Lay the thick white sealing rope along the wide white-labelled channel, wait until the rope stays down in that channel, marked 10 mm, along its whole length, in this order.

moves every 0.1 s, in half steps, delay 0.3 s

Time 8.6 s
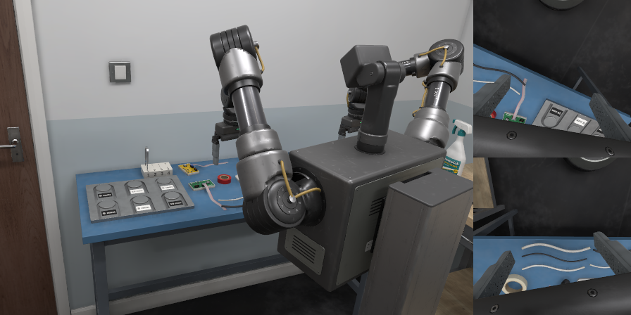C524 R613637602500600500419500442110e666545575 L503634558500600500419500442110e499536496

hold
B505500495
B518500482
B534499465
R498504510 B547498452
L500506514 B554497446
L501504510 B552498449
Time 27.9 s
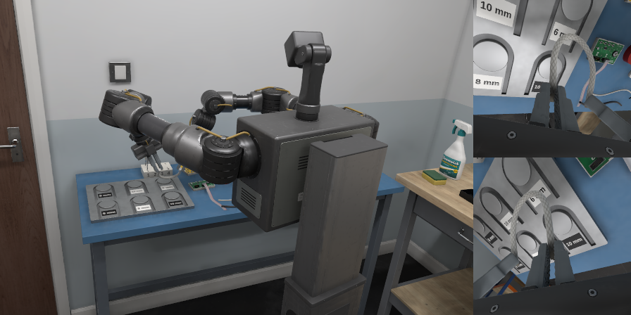C524 R447672615462592489593538496008e533601634 L427671610539592510578462549008e413591543

B540503530
R504496496 B528502518
B514502508
R510494502 L511494500
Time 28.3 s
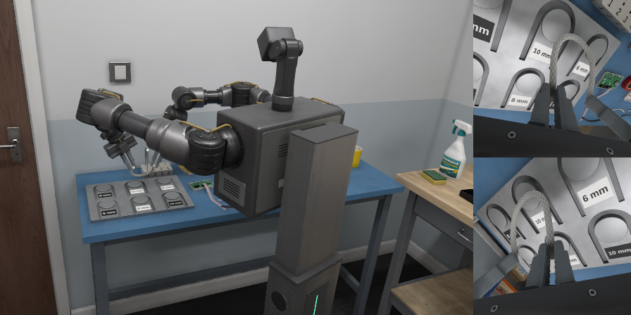C524 R421672618464592484593537507008e506601647 L402672611538592514571462558008e398591543

hold
R504496499
L497500500
hold
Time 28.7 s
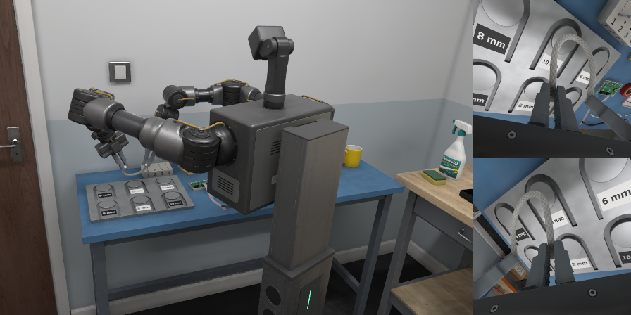C524 R420671619464592484592538508008e503601649 L402671612537592514571462559008e395591544

hold
hold
hold
hold
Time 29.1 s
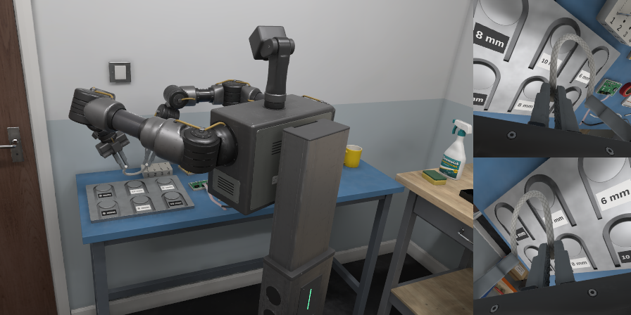C524 R419672619464592484592538508008e503601649 L401671612537592514571462559008e395591544

hold
R491520514 L494520514 B500500500
R485538528499502501500 L491540528
R485552531 L494556531499500499500
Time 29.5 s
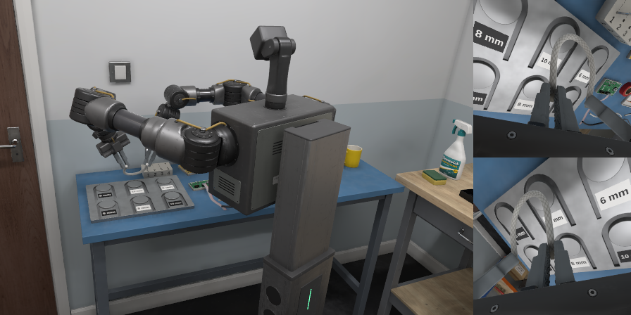C524 R420671619464592484592538508008e503601649 L401671612537592514571462559008e395591544

R490552521 L497556523
R496550501 L504552504501500499500
R499548482500502503500 L511546489
R499542470 L517542478503498497500
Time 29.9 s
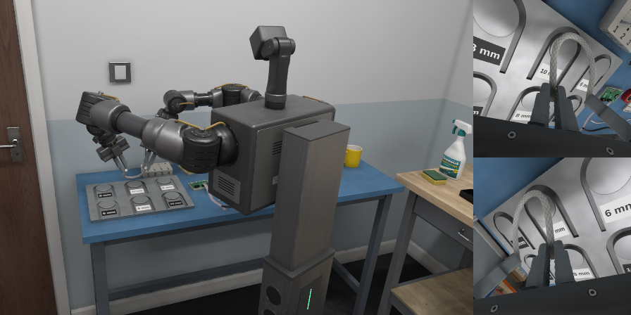C524 R417680624463592484592538507008e502607648 L400680617538592514571462559008e399597551

R502540470499504504500 L520540478501496496500
R502540476 L516542482501496496500
R505544482 L512542486
R504538487 L507536490
